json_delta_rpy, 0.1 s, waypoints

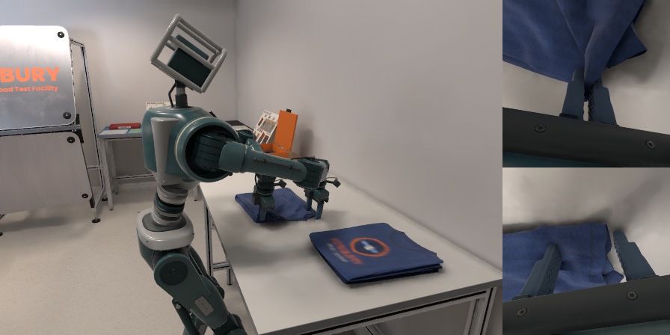R 547 -28 18, 0 13 -99, -1 -99 -13, 61. L 318 -1 34, 4 30 -95, -6 -95 -30, 7. Base. Camera -201 -1052 581, 39 87 -28, 91 -41 -1

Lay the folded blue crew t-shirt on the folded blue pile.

{"right": {"position": {"x": -0.3, "y": 2.1, "z": 0.0}, "rotation": {"roll": 0.3, "pitch": 0.2, "yaw": 0.0}, "grip": 0.52}, "left": {"position": {"x": 0.2, "y": 0.0, "z": 0.3}, "rotation": {"roll": -0.5, "pitch": 0.2, "yaw": 0.1}, "grip": 0.04}, "base": {"forward": 0.0, "left": 0.4, "turn_left": 0.0}}
